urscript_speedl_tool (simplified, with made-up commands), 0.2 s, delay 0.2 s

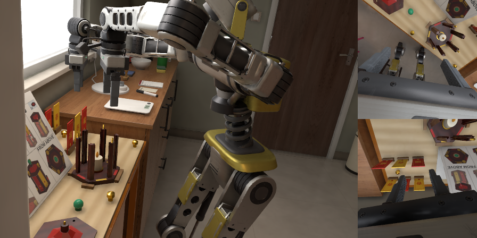R -321 366 1199, 1 100 0, 10 0 -99, 50. L -160 301 930, 0 100 0, -35 0 94, 110. Base. Camera 1373, 4 35 94, 99 -12 0

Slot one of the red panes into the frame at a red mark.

right: speedl(in_tool([0.000, 0.000, 0.000, 0.00, 0.00, 0.00]), a=5)
right: rq_move(139)
left: speedl(in_tool([0.000, 0.000, 0.000, 0.00, 0.00, 0.00]), a=5)
left: rq_move(0)
set_base([0.000, 0.000, 0.20])
